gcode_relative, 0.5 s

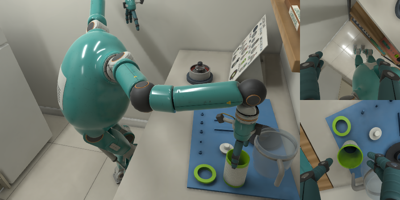R 267 -738 150, -1 0 -100, 80 59 -1, 84, tips 0 -51 145, 12 50 147, -12 50 147. L 287 236 278, 0 0 -100, 0 -100 0, 126, tips 0 75 145, 12 -74 147, -12 -74 147. Base. Camera -142 -1112 767, 27 75 -60, 91 -40 -9

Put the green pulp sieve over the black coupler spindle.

T1 G91 G1 X-0.4 Y-0.2 Z-21.0 A0.0 B0.0 C0.0 S84.2
